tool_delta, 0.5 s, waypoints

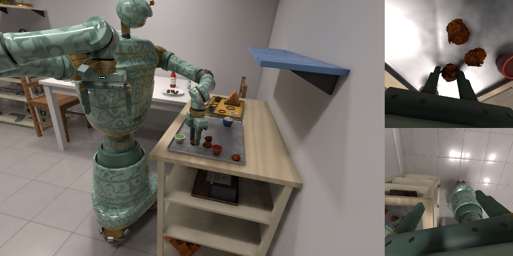R -239 239 568, 0 100 0, -100 0 -10, 110. L 46 435 766, -1 100 1, 47 1 -88, 36. Base. Camera 460, 4 44 90, 100 -8 0

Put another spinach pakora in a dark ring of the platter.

R500500500 L499501500500500500497 B500500500
